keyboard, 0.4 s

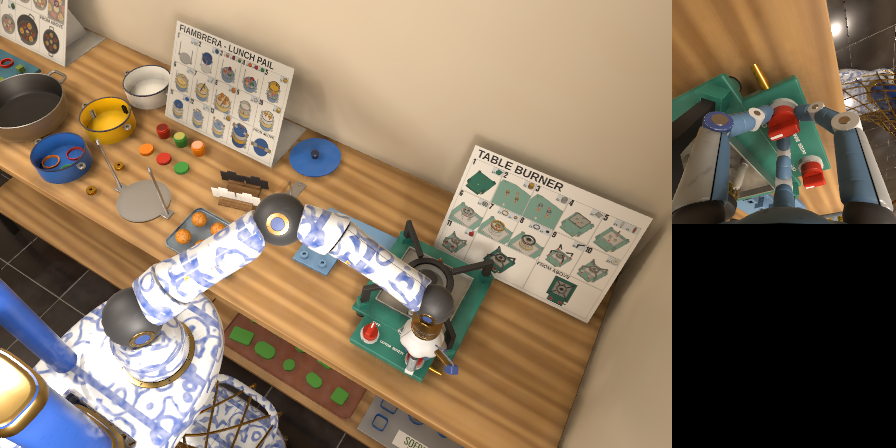R 186 1157 462, -1 100 -1, -100 -1 -8, 28, tips 0 -22 145, 19 10 144, -19 10 145. Base. Camera 2079, 1 81 58, 100 -1 0

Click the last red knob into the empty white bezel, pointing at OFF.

> f6 x15 thumb 0 4 -2 index -7 -3 -6 middle 7 -2 -6
